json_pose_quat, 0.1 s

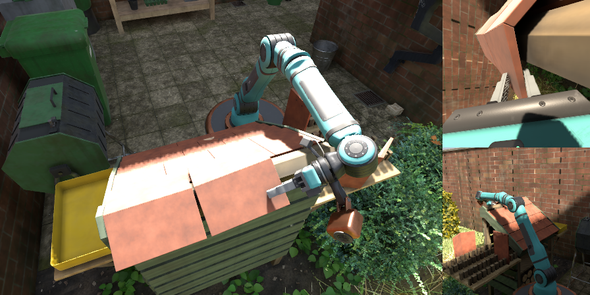R 828 439 1044, 55 -67 -50, -69 -3 -72, 30. Base. Camera 1204 503 1630, -57 -34 -75, -51 86 0
{"arm": {"position": [0.828, 0.439, 1.044], "rotation": [0.027, -0.517, 0.695, -0.500], "gripper": 0.030}, "base": [0.000, 0.000, 0.000]}

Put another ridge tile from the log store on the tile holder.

{"arm": {"position": [0.822, 0.437, 1.075], "rotation": [0.085, -0.514, 0.687, -0.506], "gripper": 0.022}}
